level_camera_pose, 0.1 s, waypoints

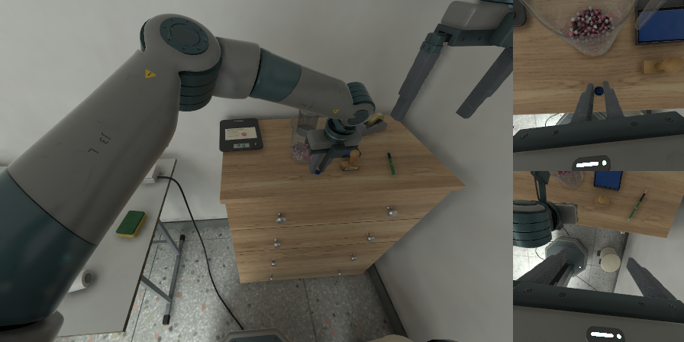R 344 204 362, 0 100 0, 100 0 7, 128. L 193 461 463, -4 97 24, 99 0 16, 21. Camera 510, 0 71 70, 100 0 0
R586551340500600500600500507128 L548615366496597524599500516021

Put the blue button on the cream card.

L526612370496597524599500516017
